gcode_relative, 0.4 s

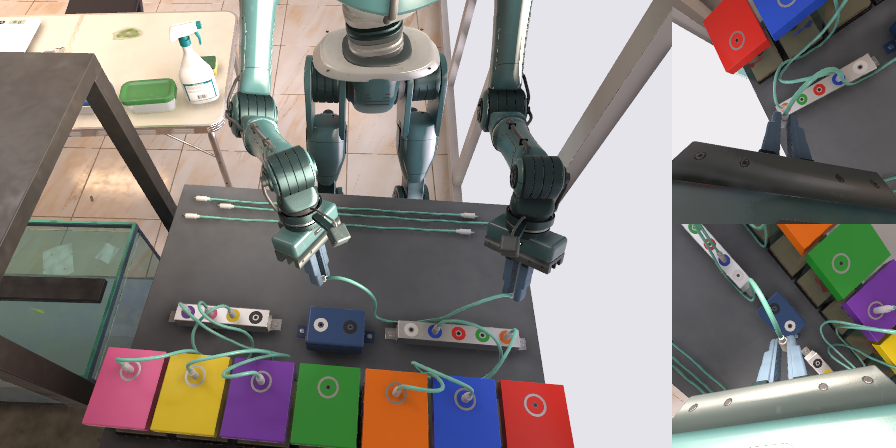R 570 -142 186, 32 16 -93, 79 -58 17, 10. L 602 186 171, 47 1 -88, -68 -63 -38, 10. Base. Camera 907 -117 881, -53 1 -85, 3 100 -1

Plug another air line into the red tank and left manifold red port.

T1 G91 G1 X27.5 Y86.7 Z12.5 A11.0 B-5.8 C-5.6 S0.4
T2 G91 G1 X39.0 Y3.0 Z22.8 A-11.5 B-6.1 C10.7 S0.0
